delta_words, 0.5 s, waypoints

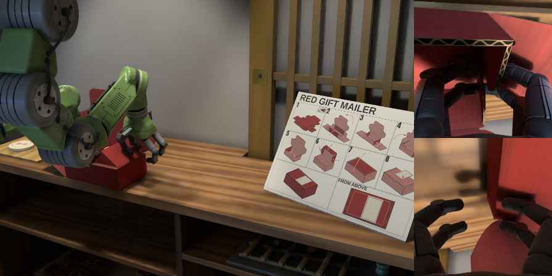R -195 489 1351, 3 94 35, -86 -16 49, 49, tips 18 -32 131, 18 32 131, -18 32 130, -18 -32 130. L -408 554 1456, 3 94 34, -89 -13 44, 0, tips 18 9 129, 18 -6 128, -18 -10 130, -18 5 130. Base. Camera 572, 0 31 95, 100 2 0

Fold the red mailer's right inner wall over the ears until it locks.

R left 27 down 9 away 15 tipnear 5 tipright 8 open 2t500500500i500501500m500500500r500500500 L down 1 tipaway 0t501487490i499516491m500519487r500481485 B500500500
